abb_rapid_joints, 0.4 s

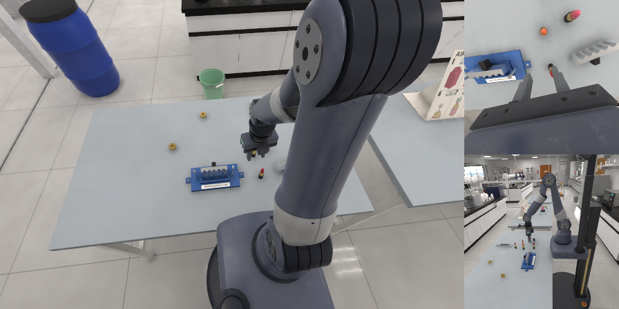R joints -3 24 117 0 39 -7, 370 15 121, 0 0 -100, 15 -99 0, 42. Torso joints 575. Base. Head -7 58. Camera 9 145 735, 52 -6 -85, -12 -99 0
MoveAbsJ [-2.5,24.2,116.8,0.4,39.0,-6.5], vmax, fine, tool0;
g_MoveTo 41.7;
Set_torso [574.6];
Set_base [0.0,0.0,0.0];
Set_head [-6.9,58.3];

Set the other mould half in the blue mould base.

MoveAbsJ [16.5,27.9,117.3,-0.5,34.9,-30.6], vmax, fine, tool0;
Set_head [-7.0,58.3];
